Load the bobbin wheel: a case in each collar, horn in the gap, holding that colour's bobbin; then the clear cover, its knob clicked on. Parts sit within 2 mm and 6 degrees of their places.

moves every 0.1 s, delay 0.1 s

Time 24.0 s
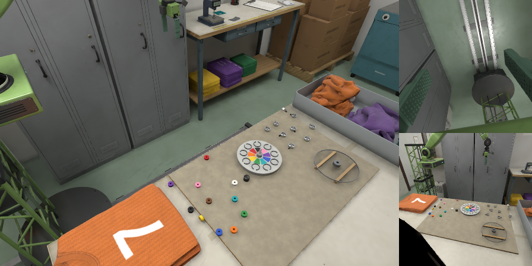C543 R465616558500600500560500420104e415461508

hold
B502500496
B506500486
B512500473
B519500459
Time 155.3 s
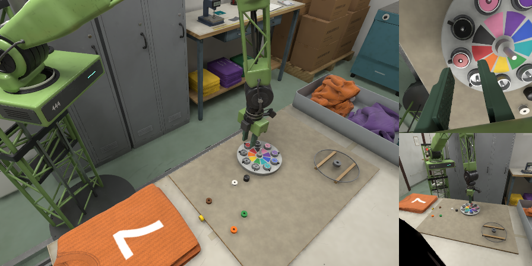C543 R548673415500600500558500419032e513500416

R486500448
R485500441
R483500439
R482500438
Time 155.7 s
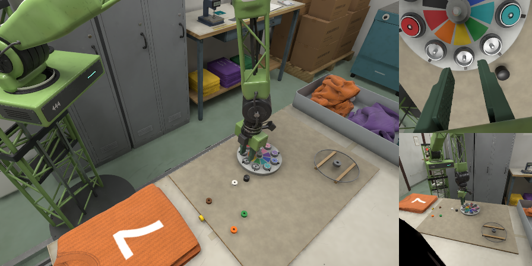C543 R543673396500600500558500419032e510499401

R483500438
R483500438
R483500439
R483500439
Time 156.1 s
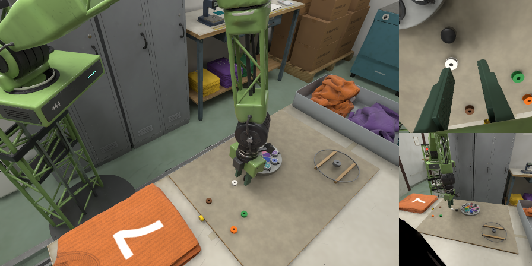C543 R535673369500600500558500419032e505499380

R483500440
R484501443
R487507453
R491513465
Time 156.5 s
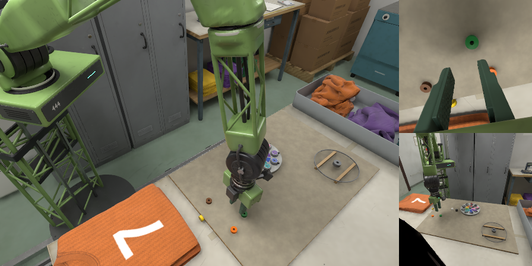C543 R528674341500600500558500419032e496501356

R495516480
R498514491
R499508498
hold
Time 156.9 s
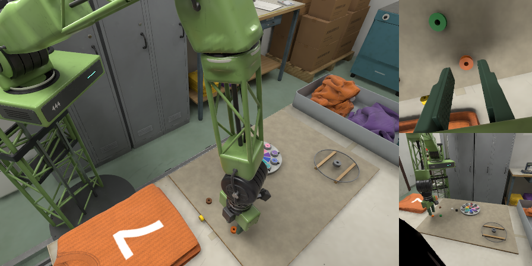C543 R526679334500600500558500419032e496505351

hold
hold
R500505500
R500510500
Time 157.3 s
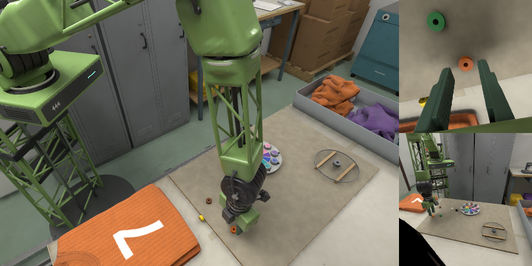C543 R526680334500600500558500419032e496507351

R501512500
R501511500
R500507500
R500504500
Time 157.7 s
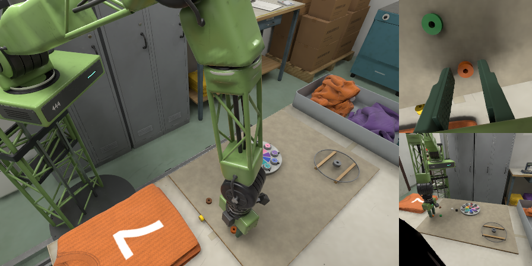C543 R526684334500600500558500419032e497510350

hold
R500500500500500500482
hold
hold
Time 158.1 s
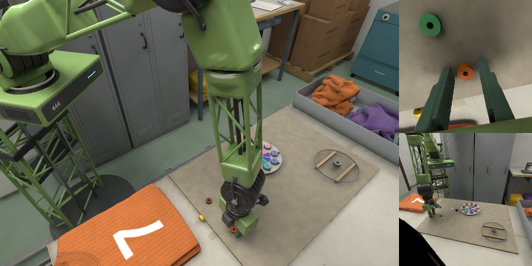C543 R526685334500600500558500419032e498511350

hold
hold
hold
R500494500500500500495
R500485501
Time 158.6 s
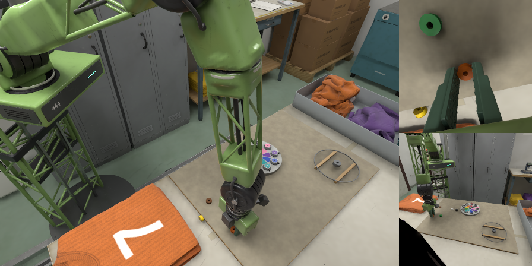C543 R526685334500600500558500419019e498511350

R501472506
R503465512
R506467524
R508476536500500500500
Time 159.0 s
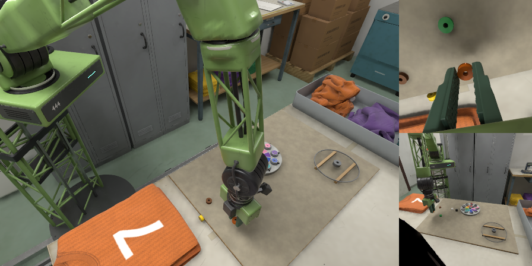C543 R527673337500600500558500419019e495501354

R511487547
R513496553
R513500556
R513500557
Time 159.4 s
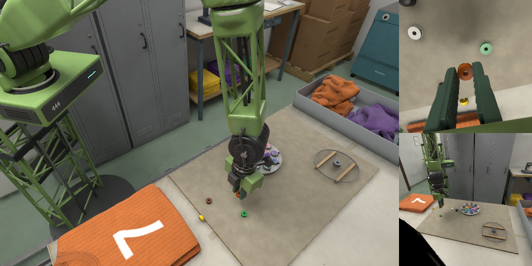C543 R531668358500600500558500419019e498495369

R513500557
R513500557
R514500557
R514500556
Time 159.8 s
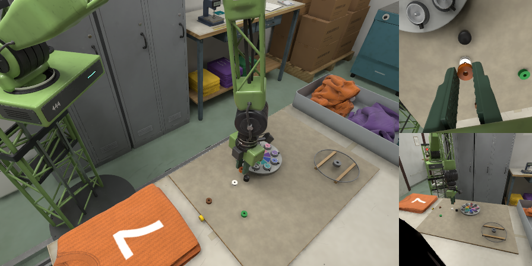C543 R537668382500600500558500419019e504494388

R513500554
R511501550
R509501541
R507503530
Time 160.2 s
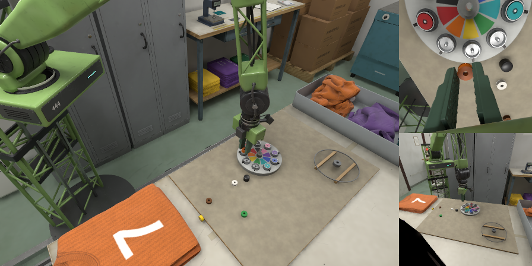C543 R542668406500600499558500419019e509494410

R504506517
R502509508
hold
hold
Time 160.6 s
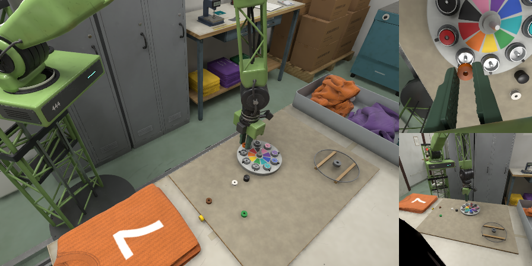C543 R544671411500600500558500419019e511496414

R500500500
hold
hold
hold
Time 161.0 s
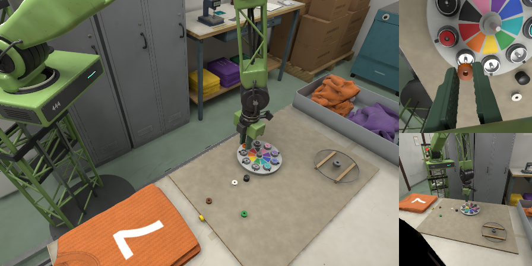C543 R544671411500600500558500419019e511497414

R500507500
R500514500
R500516500
R501512500
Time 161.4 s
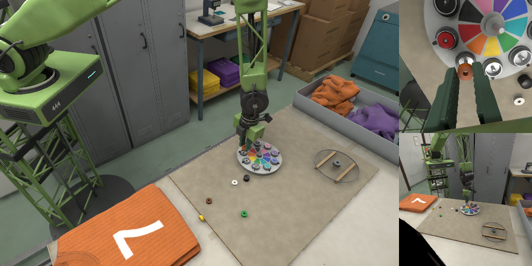C543 R544675411500600500558500419019e512499414

R501508500
R500507500
R499505500
R499504500
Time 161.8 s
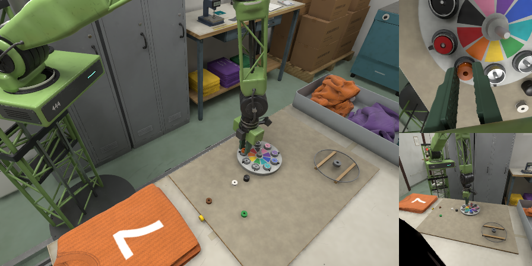C543 R544678411500600500558500419019e514503414

hold
hold
hold
R500500500500500500510
R500500500500500500506
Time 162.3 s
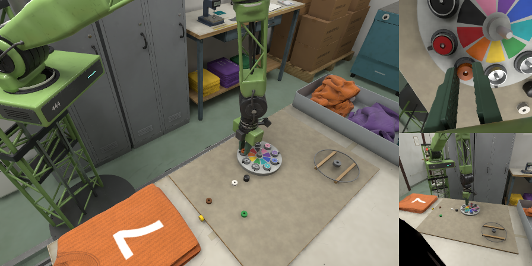C543 R544679411500600500558500419019e515504414

R500499500
hold
hold
hold
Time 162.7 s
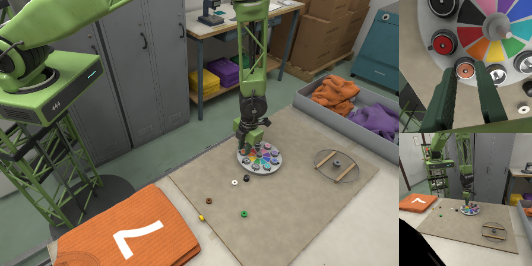C543 R544679411500600500558500419025e514504414

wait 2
R500494500
R500487499500500500507
R500485494
R499488488
R497493476
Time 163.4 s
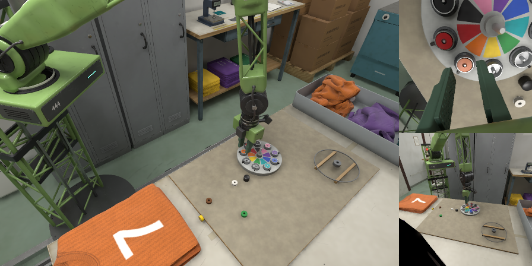C543 R543675410500600500558500419032e513500413

R495497465
R494500454
R494501448
R493500444
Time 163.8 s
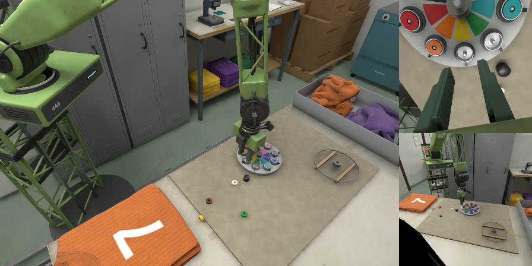C543 R541673393500600500558500419032e509499397

R493500443
R492500444
R492500444
R493501446
